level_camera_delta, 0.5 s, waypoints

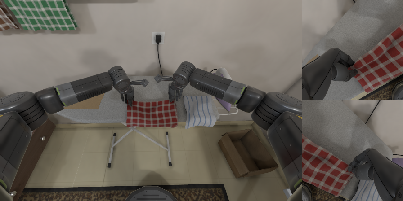R 112 539 473, 1 97 -26, -5 26 97, 0, tips 12 57 119, 21 49 123, 3 61 126, -12 48 119, -28 54 110. L -109 549 457, -1 97 -26, -4 -26 -96, 0, tips 16 -43 124, 21 -57 126, 4 -57 125, -13 -63 121, -28 -60 109. Base. Head 0 49. Camera 1484, 0 75 66, 100 0 0

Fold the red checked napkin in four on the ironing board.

R500534517488500499500t507523484i498486493m502488494r500500500l500500500 L500526512489500501500t500493498i500505498m500502500r500500500l500500500 B500500500 E500500
